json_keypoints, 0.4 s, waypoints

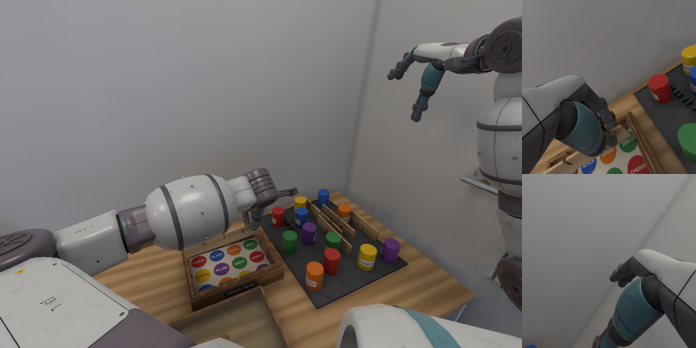R 788 99 539, 52 24 -82, 74 35 57, 119, tips 21 -14 152, 30 130 154, 6 130 155. L 649 489 134, 4 4 -100, -76 -65 -6, 0, tips 21 -49 153, 33 -69 155, 8 -68 154. Base. Camera 62 257 663, 83 28 -48, 30 -95 -3
{"right": {"points": [725.9, 70.8, 637.6, 736.7, 75.2, 499.4, 840.0, 123.5, 578.9], "thumb": [21.3, -13.6, 151.9], "index": [29.9, 129.6, 153.6], "middle": [5.8, 130.3, 154.5]}, "left": {"points": [643.2, 485.3, 253.9, 641.0, 483.0, 133.5, 656.2, 496.0, 134.6], "thumb": [21.5, -48.6, 153.2], "index": [33.5, -68.7, 154.7], "middle": [8.0, -68.3, 154.5]}, "base": [0.0, 0.0, 0.000]}

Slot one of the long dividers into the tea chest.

{"right": {"points": [725.8, 70.8, 637.6, 736.6, 75.1, 499.4, 839.9, 123.4, 579.0], "thumb": [21.2, -13.5, 151.9], "index": [30.0, 129.5, 153.6], "middle": [5.7, 130.2, 154.5]}, "left": {"points": [646.1, 484.2, 249.4, 641.9, 479.3, 129.2, 657.3, 492.0, 129.8], "thumb": [24.5, -69.0, 145.9], "index": [31.5, -58.8, 150.4], "middle": [7.4, -57.7, 149.4]}, "base": [0.0, 0.1, 0.000]}
